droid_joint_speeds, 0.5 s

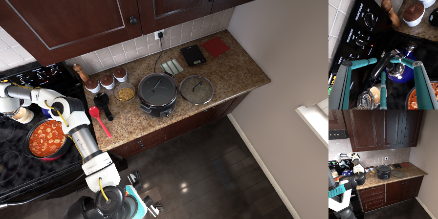R joints 107 13 -114 54 -102 66 67, 838 -103 226, 60 -25 -76, -72 27 -64, 47, tips 0 -29 199, 26 16 200, -26 15 199. Torso joints 436. Base. Camera -74 -399 1099, 33 -25 -91, -64 -77 -2

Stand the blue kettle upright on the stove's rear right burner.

[0.29, 0.10, 0.05, 0.55, 0.04, 0.28, 0.31, 0.74, 0.000, 0.000, 0.000, -0.001, 0.006, 0.001, 0.000, 0.000, 0.000, 0.000, 0.000, 0.000, 0.000]
